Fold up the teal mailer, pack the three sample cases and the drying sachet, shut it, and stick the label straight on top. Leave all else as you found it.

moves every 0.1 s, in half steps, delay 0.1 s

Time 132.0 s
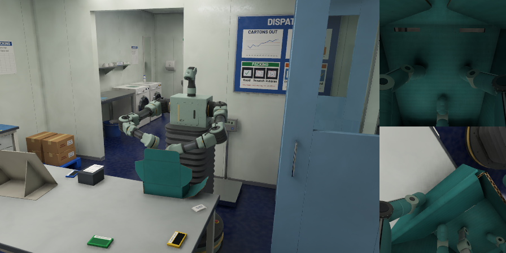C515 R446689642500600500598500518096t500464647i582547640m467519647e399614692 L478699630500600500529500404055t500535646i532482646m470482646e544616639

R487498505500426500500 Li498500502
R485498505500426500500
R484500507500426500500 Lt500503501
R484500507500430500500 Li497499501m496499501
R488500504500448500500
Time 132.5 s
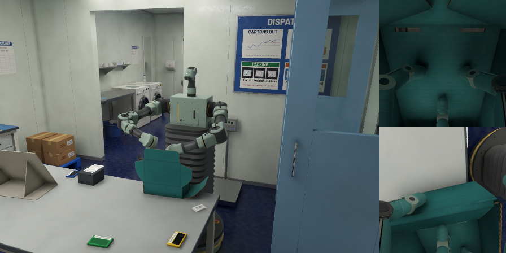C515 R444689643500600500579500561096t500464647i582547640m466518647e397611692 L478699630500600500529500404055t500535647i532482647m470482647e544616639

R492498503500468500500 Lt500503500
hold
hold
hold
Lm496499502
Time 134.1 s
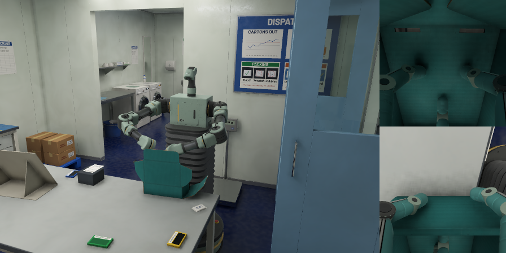C515 R442694641500600500570500572065t500467647i540523646m465521647e398613692 L479699630500600501529501404057t500537646i531482647m469482646e544616639

R495512491i490494500m500499500
Ri490494500m500499500 L501516503
Ri490494500m500499500
Ri490494500m500499500
Rt500506498i495497499m506495499
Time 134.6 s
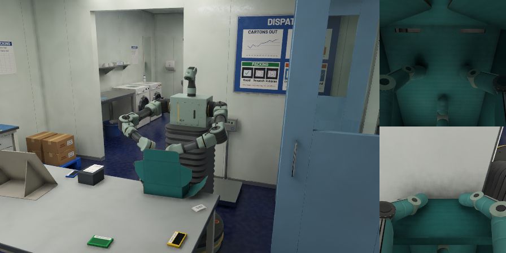C515 R441695640500600500570500572055t500467647i526515646m464522646e399614692 L479699630500600501529501404056t500536646i531482647m469482646e544616639

Rt500507498i497498498m508494499
Rt500508498i497498498m509494498
Rt500505499m508494498
Rt500504500i497499500
Rt500504500i497498500m507495499
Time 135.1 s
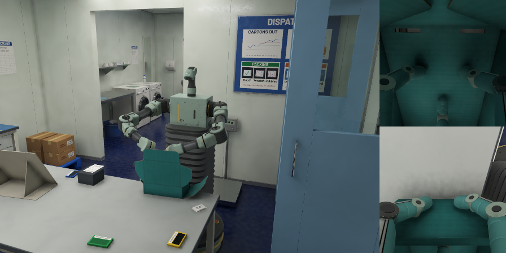C515 R441696640500600500570500572043t500475645i523513645m469519646e399614692 L479699630500600501529501404056t500536646i531482647m469482646e544616639

Rt500505499i496498499m508495499
Rt500506498i494497498m510494498
Rt500507498i493496498m510493498
Rt500508497i492496497m510494497 Li499499501
Rt500508497i492496497m510494497
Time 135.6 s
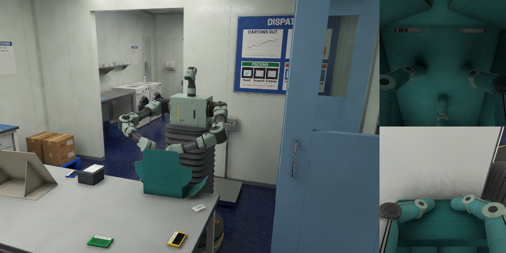C515 R441696640500600500570500572031t500479645i518509644m475515645e399614692 L479699630500600501529501404056t500536646i531482647m469482646e544616639

R502498501t500509497i492497497m510494497 Li499499500
Rt500509497i492497497m510494497
Rt500510497i492497497m510494496 Lm494499502
Ri492497497 Li498499501
Rt500506499i496499500m505497499 Lt500500501
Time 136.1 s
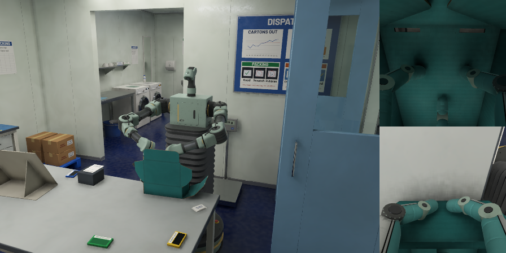C515 R441696640500600500570500571020t500484644i513506642m480512644e399614692 L478699630500600500529500404056t500536646i532482646m469482646e544616639

R506504500t500502500i501502502m501499500
R506512500501498498500t500501500i503504502m499499500
R506516500t500499500i504504502m498500500 Lm493499502
Ri504504502m496500501
R506510500500498500500t500499501m497501502
Rt500499501i502502501m498501501
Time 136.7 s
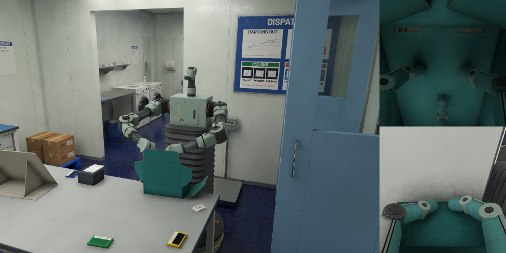C515 R441697640500600500570500572028t500482645i518509645m476513646e399615692 L478699630500600500529500404056t500536647i531482646m469482646e544616639

Lm492499502
Ri501502501
Ri501502501m501501500
Rt500499500 Lt500500499
R504500502t500507497i492496496m511495497
Rt500517492i480488489m523488490
